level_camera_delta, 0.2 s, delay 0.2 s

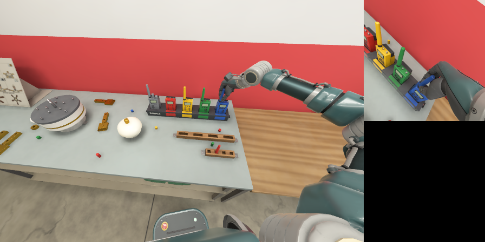R 215 424 516, -14 99 -3, -21 0 98, 0, tips 15 36 124, 17 59 125, 7 43 66, -10 40 59, -21 40 53. Base. Head -9 50. Camera 1377, 0 77 64, 100 0 0

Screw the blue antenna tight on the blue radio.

R500500501501582500500t502515495i501486495m500501497r500501498l500501499 B500500500
